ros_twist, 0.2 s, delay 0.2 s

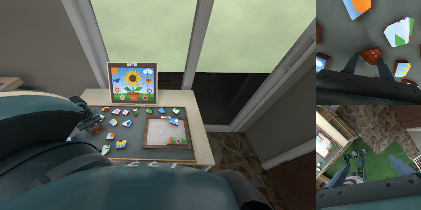R 362 -316 1281, 0 0 -100, 0 -100 0, 110. L 206 531 800, 0 0 -100, 96 -29 0, 50. Base. Head 32 46. Camera 98 43 1368, 59 37 -72, 53 -85 0

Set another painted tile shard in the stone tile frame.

right_twist: {linear: {x: 0.000, y: 0.000, z: 0.000}, angular: {x: 0.00, y: 0.00, z: 0.00}}
right_gripper: {position: 0.110}
left_twist: {linear: {x: 0.012, y: -0.017, z: 0.100}, angular: {x: 0.00, y: 0.01, z: -0.13}}
left_gripper: {position: 0.040}
cmd_vel: {linear: {x: 0.000, y: 0.000}, angular: {z: 0.00}}
head: {pan: 0.00, tilt: 0.00}
